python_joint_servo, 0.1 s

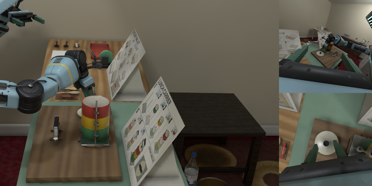R joints 110 2 -72 70 -118 86 35, 625 57 109, 31 17 -93, 48 -88 0, 50. L joints 4 54 72 130 -49 64 -25, 344 382 351, 66 -75 -7, -74 -67 5, 110. Torso joints 362. Base. Camera 588 -1605 883, 14 90 -41, 99 -12 8
right.servo_j([1.927, 0.040, -1.259, 1.218, -2.057, 1.495, 0.607])
right.gripper.move(0.050)
left.servo_j([0.078, 0.936, 1.252, 2.275, -0.852, 1.119, -0.433])
left.gripper.move(0.110)
torso.move(0.362)
base.move(0.000, 0.000, 0.000)

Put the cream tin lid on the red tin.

right.servo_j([1.919, 0.045, -1.263, 1.224, -2.060, 1.488, 0.603])
